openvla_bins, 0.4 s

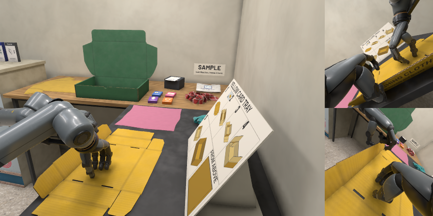R -212 192 687, -1 93 35, 14 -35 93, 23, tips 17 27 123, 25 66 125, 6 67 125, -14 67 121. L -263 109 798, 49 84 25, -86 42 27, 26, tips 17 -17 107, 27 -76 109, 6 -44 75, -13 -40 67. Base. Camera 444, 1 -93 -35

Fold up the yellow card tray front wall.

128 128 128 128 128 128 71 128 128 128 128 128 128 128 129 128 128 128 128 144 129 126 130 122 145 63 128 127 127 128 128 128 128 128 128 128 128 128 128 128 128
